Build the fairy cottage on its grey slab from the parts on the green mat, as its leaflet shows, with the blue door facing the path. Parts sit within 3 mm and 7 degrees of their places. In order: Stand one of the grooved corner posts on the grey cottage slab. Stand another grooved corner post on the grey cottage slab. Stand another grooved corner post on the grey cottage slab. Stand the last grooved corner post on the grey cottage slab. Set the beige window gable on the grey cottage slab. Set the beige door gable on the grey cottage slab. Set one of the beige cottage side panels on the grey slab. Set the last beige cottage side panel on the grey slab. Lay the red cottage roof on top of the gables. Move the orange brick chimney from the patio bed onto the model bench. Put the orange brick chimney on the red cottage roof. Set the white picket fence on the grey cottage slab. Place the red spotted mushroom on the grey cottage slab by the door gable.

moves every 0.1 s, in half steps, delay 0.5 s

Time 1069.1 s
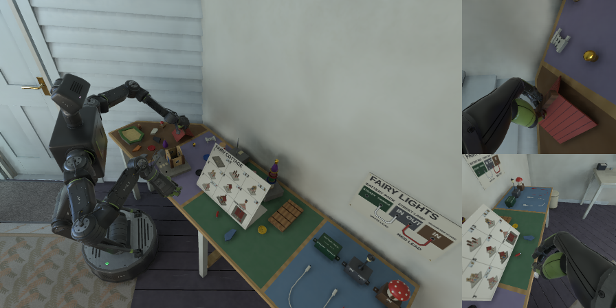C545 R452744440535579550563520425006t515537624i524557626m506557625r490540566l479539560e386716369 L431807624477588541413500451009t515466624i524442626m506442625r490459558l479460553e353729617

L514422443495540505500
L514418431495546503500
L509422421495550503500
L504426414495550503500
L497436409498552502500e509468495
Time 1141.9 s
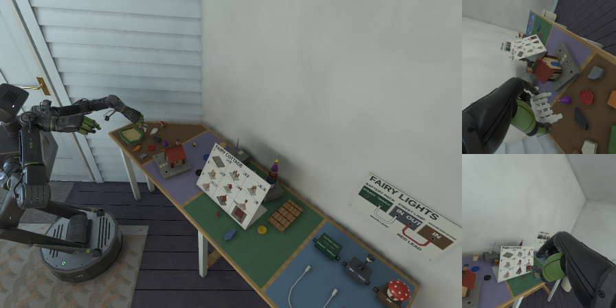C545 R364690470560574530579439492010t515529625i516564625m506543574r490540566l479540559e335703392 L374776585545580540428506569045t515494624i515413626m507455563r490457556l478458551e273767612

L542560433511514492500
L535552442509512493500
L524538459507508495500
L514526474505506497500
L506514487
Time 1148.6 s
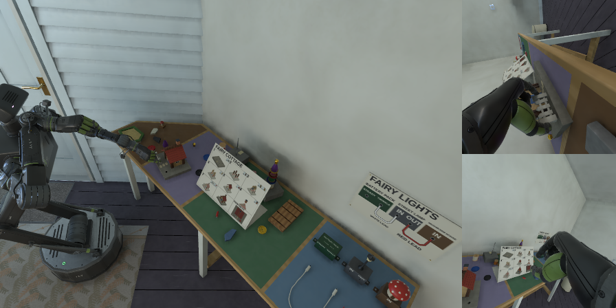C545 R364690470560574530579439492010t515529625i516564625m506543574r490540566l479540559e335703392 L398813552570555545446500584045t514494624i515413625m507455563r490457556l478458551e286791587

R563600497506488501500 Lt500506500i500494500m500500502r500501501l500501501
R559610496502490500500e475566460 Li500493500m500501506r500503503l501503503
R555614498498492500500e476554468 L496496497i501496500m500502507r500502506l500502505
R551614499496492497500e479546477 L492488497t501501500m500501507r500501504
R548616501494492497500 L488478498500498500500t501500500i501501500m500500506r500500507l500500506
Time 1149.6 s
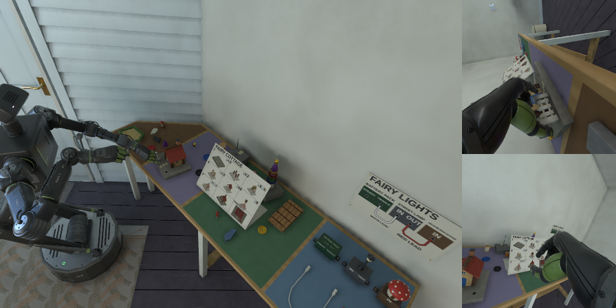C545 R389731470552575542582442502010t515529625i516564625m506543574r490540566l479540559e330730377 L397812552570555545446500584056t515502624i515404625m507457571r490460561l478461556e285791587

R536620501486486500500e510526512 L488472607495462503500t500489500i500512500
R534620501486486500500 L490476614493462503500t500489500i500512500
R534620501486486502500 L491482618493460503500t500499500i500502500
R532620501486486502500 L493488616494460501500t500492499i500509499m500500498r500500499l500500499
R531618498486484502500 L495492617496460501500t500498500i500503500m499500500r500500501l500500501
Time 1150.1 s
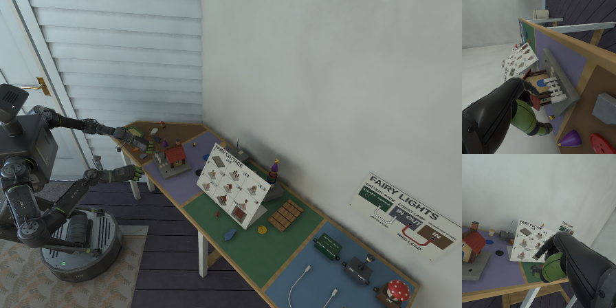C545 R400763470548579538580443517010t515529625i516564625m506543574r490540566l479540559e328741376 L392801563561558554433501574043t515493624i515413625m507456574r490460566l479461559e284789590

R526608500487486504500 L495494619495460503500t500497500i500503500m500500501
R522590499490488503500 L497496619493458503500t500499500i500502500m500500501r500500501l500500501
R516566500492490501500e515520524 L501500619493456503500t501490498i501511498m500500499r500500498l500500498
R508542499496494501500e512506516 L504504614493456503500t500496500i500504500m499500500r500500499l500500499
R504520501e507500509 L505504602493458503500t499500500i499497500m500500501r499500500
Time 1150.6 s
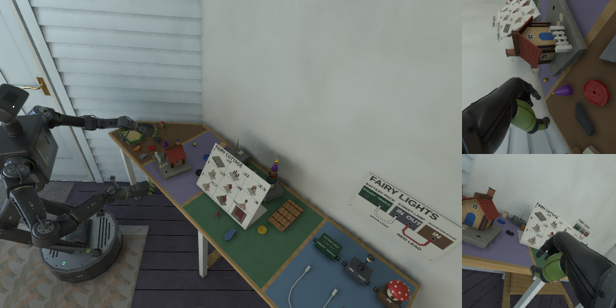C545 R410796470542584533577448535010t515529625i516564625m506543574r490540566l479540559e332750380 L389796595537563569411503545024t515481624i515427625m507456573r490460565l479461559e282786595

Re502500502 L506504582496464501500t499504501i499493501r500500501l500500501
L506502557498474502500r500500501
L503504535498484502500
L502500514500492500500
hold
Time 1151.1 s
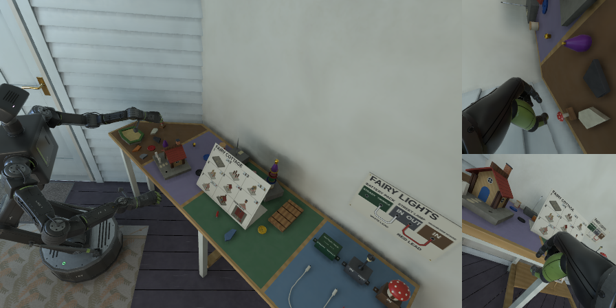C545 R415815469537588531575453546010t515529625i516564625m506543574r490540566l479540559e335757387 L388796627505568573400501507015t516475624i516434625m506457573r490460565l479461559e288781596

hold
L498502500
hold
hold
hold
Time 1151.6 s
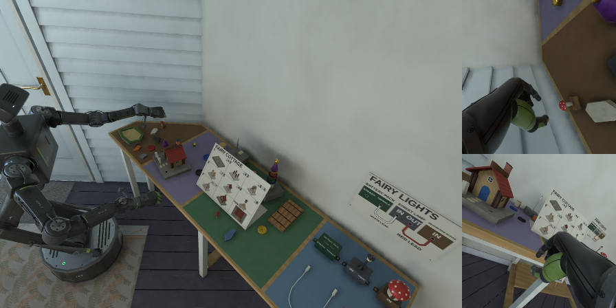C545 R415815469537588531575452546010t515529625i516564625m506543574r490540566l479540559e336758387 L389796639491570571401499489021t515478624i515428625m506457575r490460566l478461560e296775594

hold
hold
R501500496
hold
hold
R498502500
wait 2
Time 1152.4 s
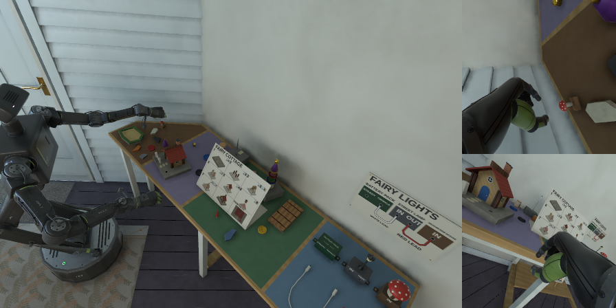C545 R415815469537588531575452546010t515529625i516564625m506543574r490540566l479540559e336758387 L389796638492570571401499489021t515478624i515428625m506457575r490460566l478461560e296776594

L498508500
L498518502
L495538505
L495554507500500498500
L495562509
L496560512
L496554514
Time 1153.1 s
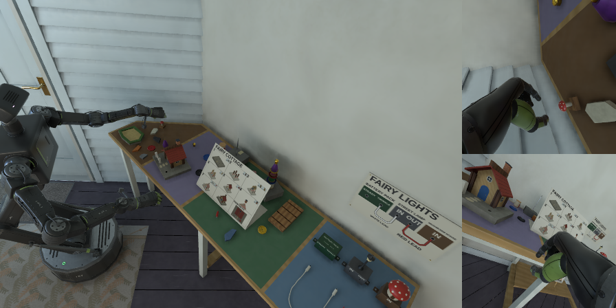C545 R415815469537588531575452546010t515529625i516564625m506543574r490540566l479540559e336758387 L389797639492570571401499489021t515478624i515428625m506457575r490460566l478461560e296776594

L496544514
L496528512
L497516506
L498508502
hold
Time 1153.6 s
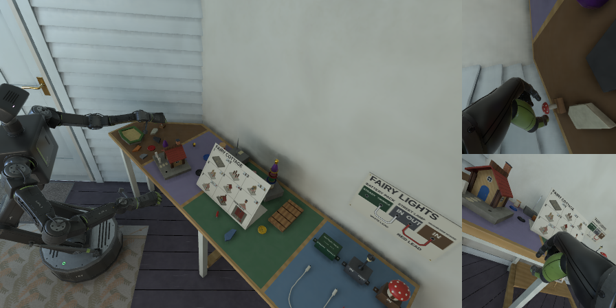C545 R415815469537588531575452546010t515529625i516564625m506543574r490540566l479540559e336758387 L389812641492570571401500489021t515478624i515428625m506457575r490460566l478461560e294779592

hold
Lt500496500i500503500
Lt500487500i500512500
hold
Lt500497499i500503499m500500499
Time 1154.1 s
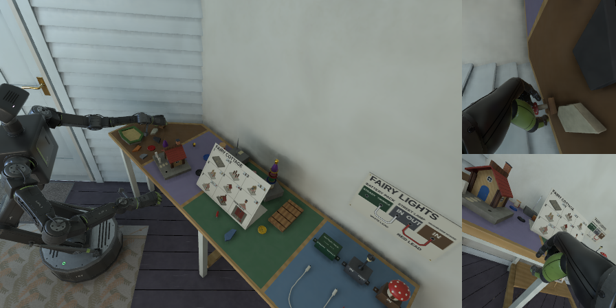C545 R415815469537588531575452546010t515529625i516564625m506543574r490540566l479540559e336758387 L388817643492570571401500489021t515478624i515428625m506457575r490460566l478461560e294780591

Lt500499500i500503500m499500500
Lt500498499i500504499m500500499
Lt501493499i501508499m500500497r500500497l501500498
Lt500499500i500502500m501500500r499500500l501500500
Lt500499500i500501500m500500501
Lt500497499i501504498m500500499r500499499l500500498
Lm500500497r501500497
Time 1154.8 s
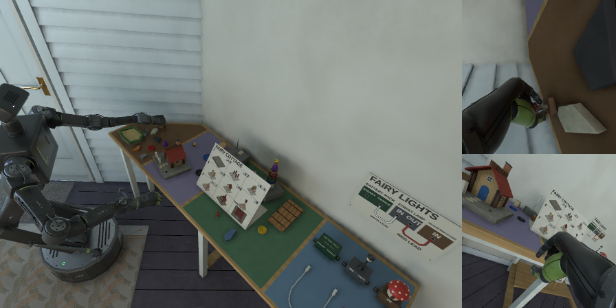C545 R415815469537588531575452546010t515529625i516564625m506543574r490540566l479540559e336758387 L388817643492570571401500489007t515469624i515438625m506456574r490460566l478461560e294780591

Lt501495499i501505499
Lt500497499m500500497r500500497l501499498
Lt500499500i500500501m500500497r500500497l501499498
Lt499503501i499496501m500500504r500500504l500500503
Lt500500501i500499500m500501503r500500503l500500502
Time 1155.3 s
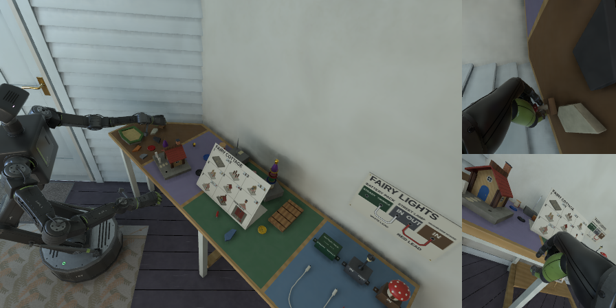C545 R415815469537588531575452546010t515529625i516564625m506543574r490540566l479540559e336758387 L388817643492570571401500489001t515466624i516442625m506456573r490460565l479461559e294780591

Lt500501500i499498500m500500502r499500503l500500502
Lt500504501i499495501m500500501r500500501l500500501
Lt500508501i499491501m500499502
Lt500508501i499492501r500500501l500500501
Ll500500501
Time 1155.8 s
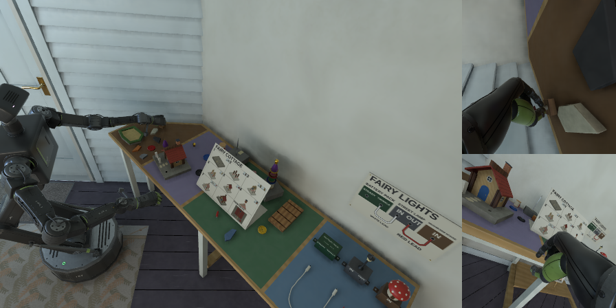C545 R415815469537588531575452546010t515529625i516564625m506543574r490540566l479540559e336758387 L388817643492570571401500489000t515462623i517446624m507457570r491460562l479460556e294780591

Lt500502500
hold
hold
L497502506
L496502512
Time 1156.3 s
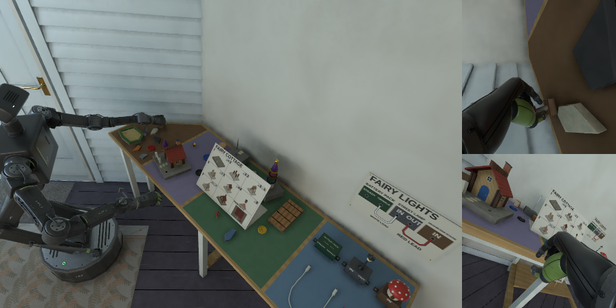C545 R415815469537588531575452546010t515529625i516564625m506543574r490540566l479540559e336758387 L388817643492570571401500489008t515469624i516437625m507456574r490460565l479461559e294780591

L496500512
hold
hold
Lt500496500i500504500
Lt500496499i500503499
Lt500497500i500503500
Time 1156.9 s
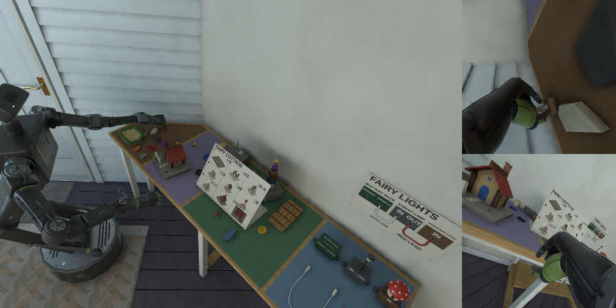C545 R415815469537588531575452546010t515529625i516564625m506543574r490540566l479540559e336758387 L388817645492570571401500489010t515471624i515436626m507456574r490460566l478461560e294780591

Lt500498499i500503499
Lt500500501i500501500
Lt500498500i500502500
Lt500500501i500500501
Lt500497499i500502499
Lt500493498i501506498m500501497r500500498l501500498
Li501506498r500500497
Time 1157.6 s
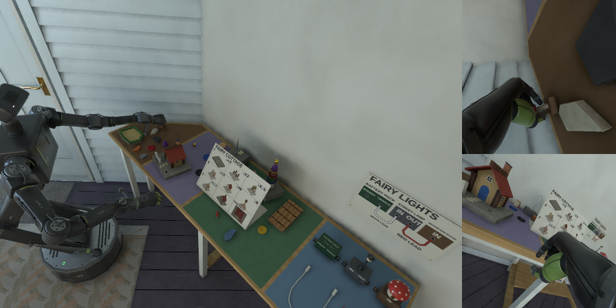C545 R415815469537588531575452546010t515529625i516564625m506543574r490540566l479540559e336758387 L388817645492570571401500489004t515467624i516440625m507456574r490460566l478461560e294780591

Lm500500497l501500497
Lm500500497r500500497
Li501505499m500500497r500500497l500500498
Lm500500497r500500497l500500498
L498496500
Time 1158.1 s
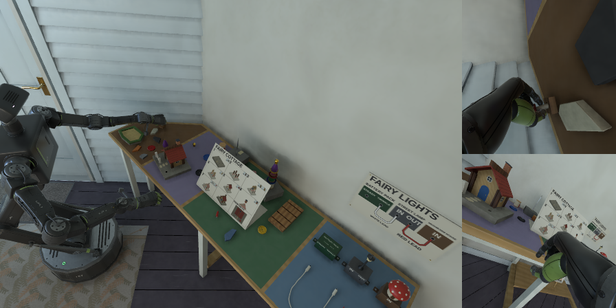C545 R415815469537588531575452546010t515529625i516564625m506543574r490540566l479540559e336758387 L388817645492570571401500489001t515465624i516442625m507456573r490460565l479461558e294780591

L498492500m500500497r500499498l500499498
L498484500
L498476500
L495468489500502500500t501494499r500499499
L494464473500504500500
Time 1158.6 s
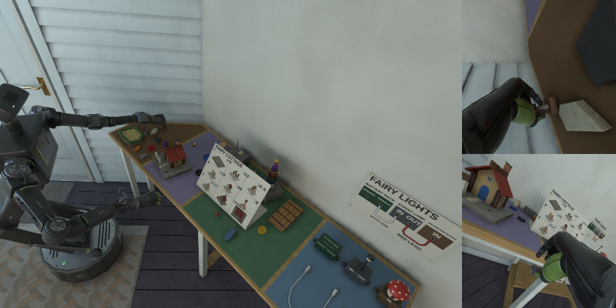C545 R415815469537588531575452546010t515529625i516564625m506543574r490540566l479540559e336758387 L388817645492570571401500489001t515465624i516442625m507456568r490460560l479460555e294780591

L491464448500508502500
L489466426498514502500
L482470402498518502500
L478472388499520504500e475518502
L475474379497522504500
